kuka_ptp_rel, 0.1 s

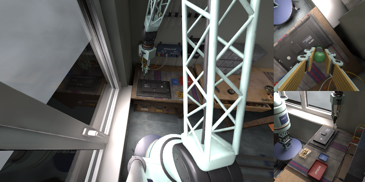R joints -16 39 112 0 29 -117, 713 197 243, 0 0 -100, 73 68 0, 30. Torso joints 211. Camera 50 217 882, 54 5 -84, 9 -100 0

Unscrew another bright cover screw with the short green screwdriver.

PTP_REL {A1 0.00, A2 -0.07, A3 -0.02, A4 0.02, A5 0.08, A6 6.95}
GRIP(0.4)
